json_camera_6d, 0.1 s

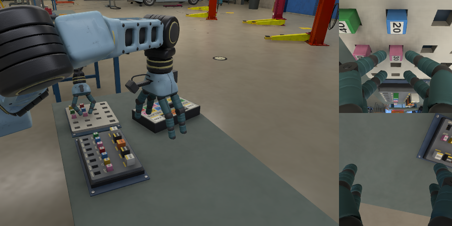R -26 20 673, -2 89 45, -68 -35 64, 112, tips 19 -66 131, 19 66 131, -19 66 131, -19 -66 131. L -395 -4 1248, 17 98 4, 90 -18 39, 27, tips 19 22 131, 19 -21 131, -19 -22 131, -19 21 131. Base. Camera 599, 2 -89 -46
{"right": {"position": [-0.026, 0.020, 0.673], "rotation": [-0.730, 0.296, -0.615, -0.683, -0.346, 0.644], "gripper": 0.112, "thumb": [0.019, -0.066, 0.131], "index": [0.019, 0.066, 0.131], "middle": [-0.019, 0.066, 0.131], "ring": [-0.019, -0.066, 0.131]}, "left": {"position": [-0.395, -0.004, 1.248], "rotation": [-0.390, 0.030, 0.920, 0.904, -0.177, 0.389], "gripper": 0.027, "thumb": [0.019, 0.022, 0.131], "index": [0.019, -0.021, 0.131], "middle": [-0.019, -0.022, 0.131], "ring": [-0.019, 0.021, 0.131]}, "base": [0.000, 0.000, 0.000]}

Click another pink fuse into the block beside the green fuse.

{"right": {"position": [-0.026, 0.020, 0.673], "rotation": [-0.730, 0.297, -0.615, -0.683, -0.346, 0.644], "gripper": 0.112, "thumb": [0.019, -0.066, 0.131], "index": [0.019, 0.066, 0.131], "middle": [-0.019, 0.066, 0.131], "ring": [-0.019, -0.066, 0.131]}, "left": {"position": [-0.395, -0.004, 1.248], "rotation": [-0.390, 0.029, 0.920, 0.904, -0.178, 0.389], "gripper": 0.021, "thumb": [0.019, 0.017, 0.131], "index": [0.019, -0.016, 0.131], "middle": [-0.019, -0.017, 0.131], "ring": [-0.019, 0.015, 0.131]}, "base": [0.000, 0.000, 0.000]}
